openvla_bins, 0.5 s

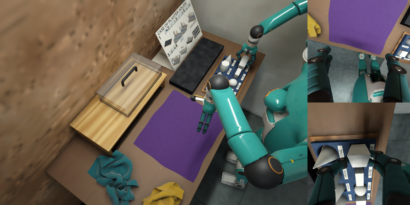R 588 -268 1354, 6 53 85, 85 42 -32, 35, tips 0 -26 145, 12 26 146, -12 26 146. L 229 58 916, 3 51 86, 35 -81 47, 126, tips 0 75 145, 12 -74 147, -12 -74 147. Base. Camera 1121, -4 -51 -86

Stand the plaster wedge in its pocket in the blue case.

129 133 137 128 128 128 40 128 128 128 128 128 128 128 128 128 128 128 128 128 128 128 255 128 128 128 128 128 128 128 128 128 128 128 128
